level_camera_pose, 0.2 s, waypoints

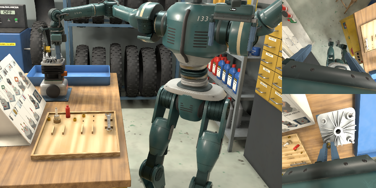R -416 386 1505, 1 100 0, -14 0 99, 12. L 284 178 915, 0 100 0, -86 0 51, 110. Base. Camera 617, 1 36 93, 100 -3 0
R396597626501600500486500599012 L571544479500600500414500551110 B500500500

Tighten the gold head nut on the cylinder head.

R396596626501600500505500600000
